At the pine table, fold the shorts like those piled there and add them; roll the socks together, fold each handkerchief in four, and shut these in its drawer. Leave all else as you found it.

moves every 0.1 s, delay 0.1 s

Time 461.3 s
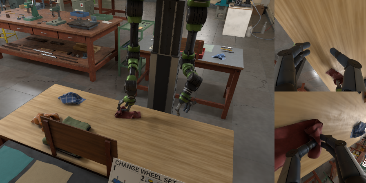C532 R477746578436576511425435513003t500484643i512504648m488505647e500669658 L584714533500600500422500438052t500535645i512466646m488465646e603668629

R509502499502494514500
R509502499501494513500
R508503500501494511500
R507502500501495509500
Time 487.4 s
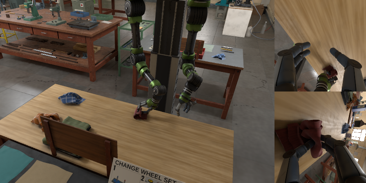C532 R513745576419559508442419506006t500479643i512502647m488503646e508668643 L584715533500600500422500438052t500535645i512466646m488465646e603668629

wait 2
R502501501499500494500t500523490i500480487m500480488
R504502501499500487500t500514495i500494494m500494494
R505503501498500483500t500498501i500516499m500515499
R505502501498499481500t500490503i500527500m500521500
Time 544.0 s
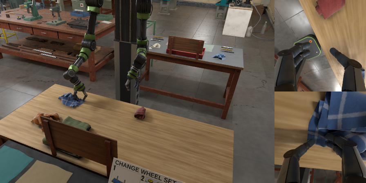C532 R391753619498600500400498510026t500478645i512521647m488522646e401662696 L499714607500600500422500437052t500535645i512466646m488465646e517668704

Rt500505500i500495500m500496500
Rt500505500i500495500m500496500
Rt500505500i500495500m500496500
Rt500505500i500495500m500496500
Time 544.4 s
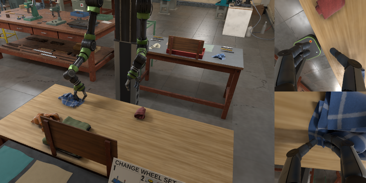C532 R391753619498600500400498510015t500484645i512515647m488518646e401662696 L499714607500600500422500437052t500535645i512466646m488465646e517668704

Rt500505500i500495500m500496500
Rt500505500i500495500m500496500
Rt500505500i500494500m500496500
Rt500505500i500494500m500496500
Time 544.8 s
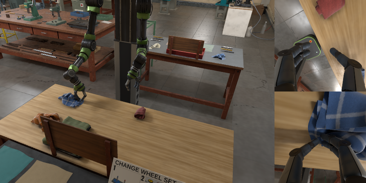C532 R391753619498600500400498510005t500490646i512510647m488513646e401662696 L499714607500600500422500437052t500535645i512466646m488465646e517668704

Rt500505500i500494500m500496500
Rt500505500i500494499m500495500
Rt500506499i500493499m500495500
Rt500502499i500493499m500494500
Ri500497499m500493499
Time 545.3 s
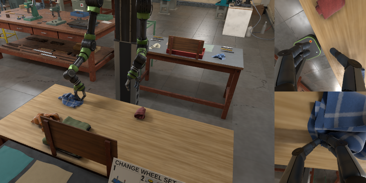C532 R391753619498600500400498510000t500492647i512506648m488511648e401662696 L499714607500600500422500437052t500535645i512466646m488465646e517668704

Rm500492499
Rm500492499
Rm500492499
Rt500509496i500492497m500493497
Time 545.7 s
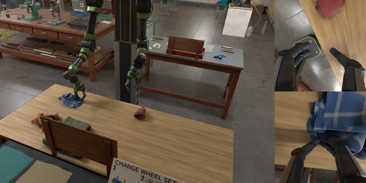C532 R390753619498600500400498510000t500490647i512506648m488507648e401662696 L499714607500600500422500437052t500535645i512466646m488465646e517668704

Rt500520490i500483492m500485492
Rt500530482i500476487m500478487
Rt500531480i500474485m500476485
Ri500475486m500476486
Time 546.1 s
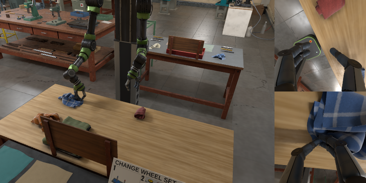C532 R390753619498600500400498510000t500492646i512504647m488506647e401662696 L499714607500600500422500437052t500535645i512466646m488465646e517668704

hold
hold
Rt500529482
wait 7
R501501502
hold
hold
hold
hold
hold
hold
R501499501
R501495501
R502490501
R503485501m500479488
